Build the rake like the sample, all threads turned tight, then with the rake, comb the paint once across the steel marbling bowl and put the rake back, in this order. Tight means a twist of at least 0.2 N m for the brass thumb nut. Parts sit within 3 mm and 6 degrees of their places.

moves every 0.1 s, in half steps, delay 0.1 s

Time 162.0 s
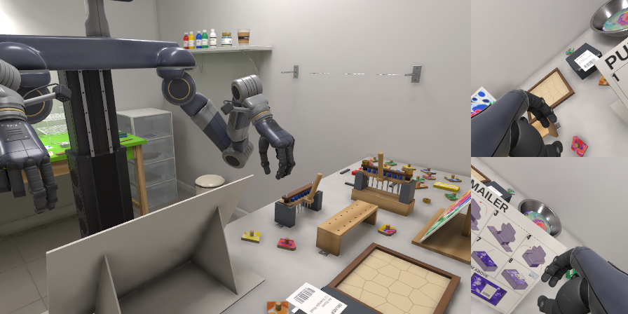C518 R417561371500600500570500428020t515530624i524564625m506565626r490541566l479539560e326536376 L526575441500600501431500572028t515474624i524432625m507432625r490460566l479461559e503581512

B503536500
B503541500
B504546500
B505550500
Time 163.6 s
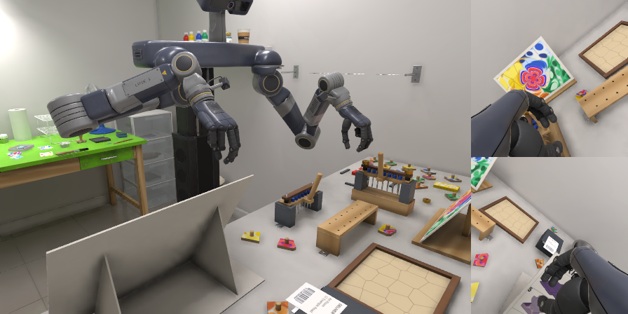C518 R499561437500600500570500428020t515530624i524564625m506565626r490541566l479539560e407536442 L608575507500600500431500572028t515474624i524432625m507432625r490460566l479461559e584581578

B506568500
B506565500
B506563500
B505560500
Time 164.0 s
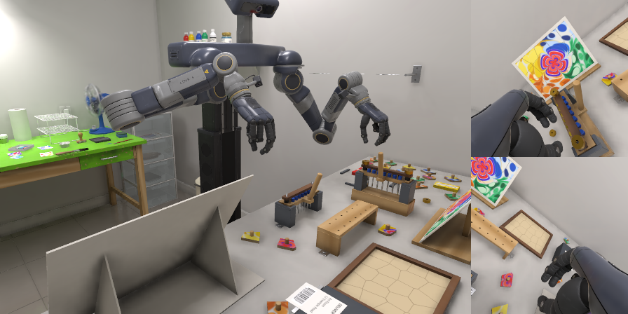C518 R522561455500600500570500428020t515530624i524564625m506565626r490541566l479539560e429536460 L630575526500600500431500572028t515474624i524432625m507432625r490460566l479461559e607581596

L497498501 B505556500
B504552500
B504547500
B504542500
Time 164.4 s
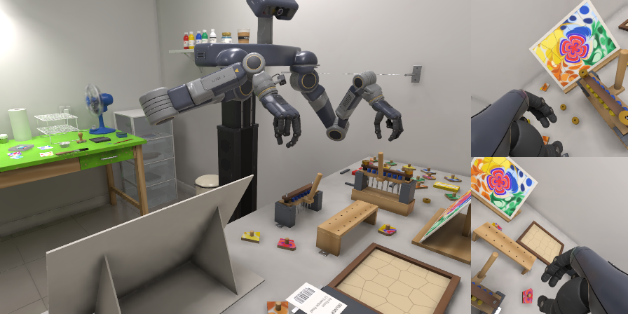C518 R538561468500600500570500428020t515530624i524564625m506565626r490541566l479539560e447536475 L647575539500600500431500572028t515474624i524432625m507432625r490460566l479461559e625581611

B504537500
B503532500
B502526500
B501520500
